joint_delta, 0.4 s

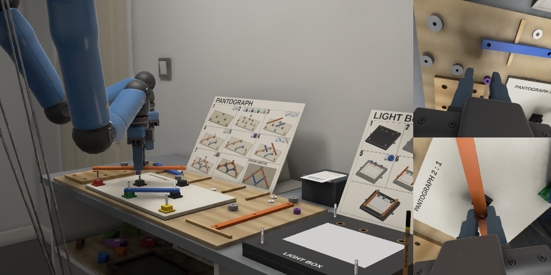R joints -37 8 102 0 -110 82, 399 27 916, 0 0 -100, -70 -72 0, 17. L joints 0 21 88 0 -109 -1, 554 217 933, 0 0 -100, -1 -100 0, 28. Torso joints 752. Base. Camera -429 -1256 1248, 64 75 -16, 76 -65 -1

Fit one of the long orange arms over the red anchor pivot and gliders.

R499497488500516502483 B500500500
